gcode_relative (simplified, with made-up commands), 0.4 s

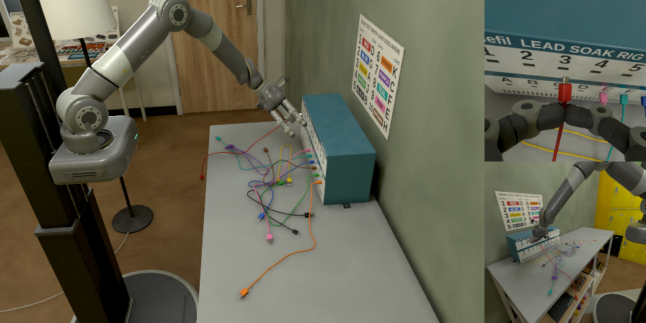R 730 352 170, 67 -6 -74, 1 -99 10, 0, tips 0 -12 158, 30 110 168, 0 8 161, -30 110 167. Base. Camera 510 -1015 893, 0 83 -55, 100 -4 -5

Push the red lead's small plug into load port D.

G4 P0
